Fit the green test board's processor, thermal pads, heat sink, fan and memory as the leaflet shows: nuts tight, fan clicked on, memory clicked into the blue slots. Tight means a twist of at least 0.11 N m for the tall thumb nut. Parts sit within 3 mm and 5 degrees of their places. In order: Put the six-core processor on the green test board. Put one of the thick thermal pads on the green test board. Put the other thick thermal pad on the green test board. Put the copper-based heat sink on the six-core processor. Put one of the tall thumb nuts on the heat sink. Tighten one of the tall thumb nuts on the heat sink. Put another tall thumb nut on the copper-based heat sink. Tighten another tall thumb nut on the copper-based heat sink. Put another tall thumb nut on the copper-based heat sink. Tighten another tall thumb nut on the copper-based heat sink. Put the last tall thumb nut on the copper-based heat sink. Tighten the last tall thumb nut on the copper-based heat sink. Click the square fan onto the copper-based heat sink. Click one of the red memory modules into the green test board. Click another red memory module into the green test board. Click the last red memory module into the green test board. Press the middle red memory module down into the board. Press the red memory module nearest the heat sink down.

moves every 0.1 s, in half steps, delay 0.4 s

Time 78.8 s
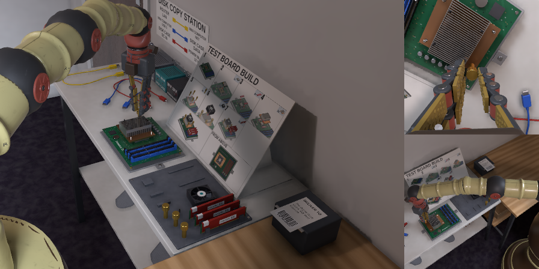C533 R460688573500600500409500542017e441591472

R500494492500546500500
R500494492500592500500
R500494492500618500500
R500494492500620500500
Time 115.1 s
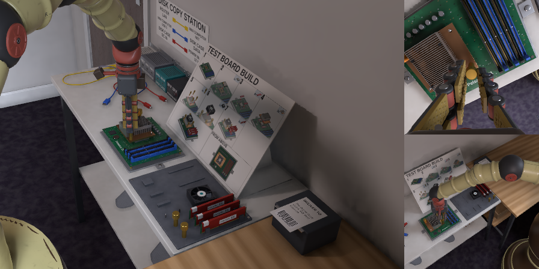C533 R457688546500600500496500400016e440558460

R501496498500622498510
R501496498500580498507
R501496496500534500500
hold
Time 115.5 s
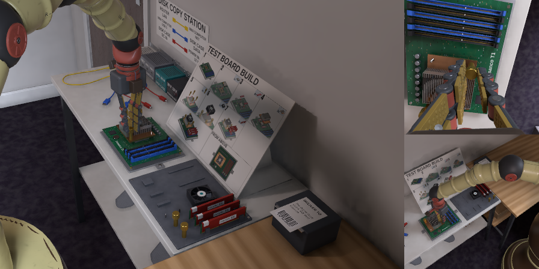C533 R457689546500600500419500441016e440558460

hold
R500494498
hold
hold
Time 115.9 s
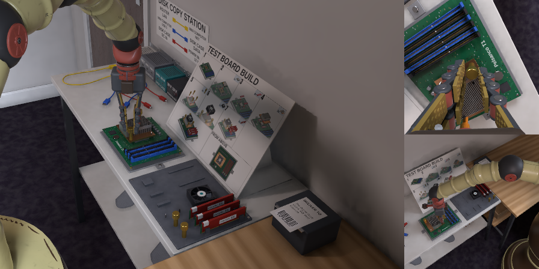C533 R457689546500600500400500495022e440559460

hold
hold
hold
R499496496502450500500
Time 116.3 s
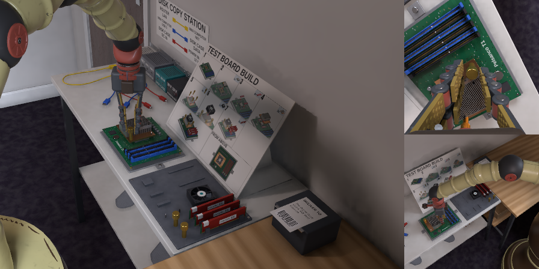C533 R457688546500600500400500495023e440558460

R499496496502400500500
R499496496500374500500
R500496498500372500500
R500496498500372500500
R500496498502370500500
R499496496500370500500
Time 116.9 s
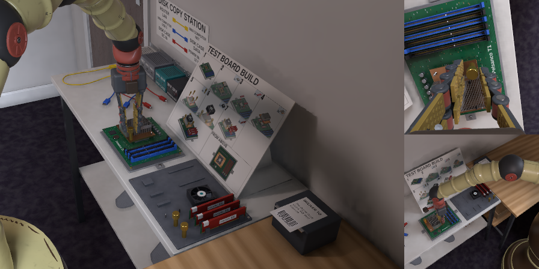C533 R457688546500600501411500454023e440558460

R499496496500372500500
R499496496500372500500
R501496496500372500500
R501496496500370500500
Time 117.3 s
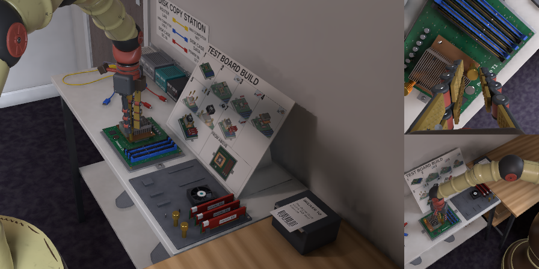C533 R457688546500600501480501402023e440558460

R500496498500370500500
R500496498500372500500
R500496498500372500500
R499496496500372500500
